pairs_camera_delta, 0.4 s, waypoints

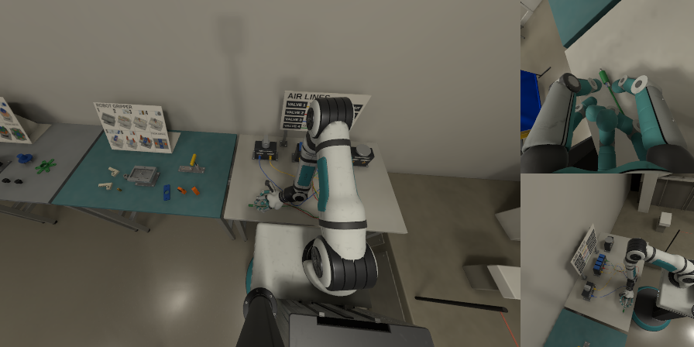R 0 164 946, -72 32 62, 69 41 60, 29, tips 0 -27 147, 23 -7 146, -10 -14 110, 13 -19 86, -23 -8 147. Base. Camera 940, 0 -51 -86

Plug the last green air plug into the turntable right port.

position x=-28 y=+17 z=+31 rotation rx=-0.1 ry=+0.6 rz=+0.8 grip=+1 thumb thumb_x=+0 thumb_y=+0 thumb_z=+0 index index_x=+1 index_y=+0 index_z=+0 middle middle_x=-3 middle_y=-3 middle_z=-10 ring ring_x=-1 ring_y=+2 ring_z=+7 little little_x=-1 little_y=+0 little_z=-1 | base forward=+0 left=+0 turn_left=+0.0
